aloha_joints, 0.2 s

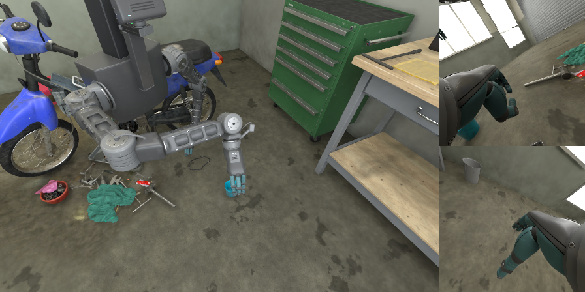R joints 91 18 -91 79 -121 97 -71, 633 -68 683, 0 10 -100, 67 -74 -7, 96, tips 15 -12 123, 21 106 124, 4 106 125, -13 107 122. L joints -11 46 -78 62 19 52 -3, 51 218 167, 15 -46 -88, -41 78 -48, 6, tips 17 -32 106, 18 -62 108, 6 -44 74, -10 -40 66. Torso joints 6. Base. Camera 862 -518 1370, -40 57 -72, 82 58 0
[-0.192, 0.795, -1.365, 1.077, 0.334, 0.904, -0.059, 0.07, 0.017, -0.032, 0.106, 0.018, -0.062, 0.108, 0.006, -0.044, 0.074, -0.010, -0.040, 0.066, 1.590, 0.306, -1.584, 1.387, -2.116, 1.697, -1.241, 1.00, 0.015, -0.012, 0.123, 0.021, 0.106, 0.124, 0.004, 0.106, 0.125, -0.013, 0.107, 0.122, 0.006, 0.000, 0.000, 0.000]

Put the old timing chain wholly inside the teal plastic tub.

[-0.183, 0.754, -1.342, 1.062, 0.362, 0.704, -0.074, 0.07, 0.017, -0.032, 0.106, 0.017, -0.063, 0.107, 0.006, -0.044, 0.074, -0.010, -0.040, 0.066, 1.590, 0.306, -1.584, 1.388, -2.116, 1.697, -1.241, 1.00, 0.015, -0.012, 0.123, 0.021, 0.106, 0.124, 0.004, 0.106, 0.125, -0.013, 0.107, 0.122, 0.006, 0.000, 0.000, 0.000]
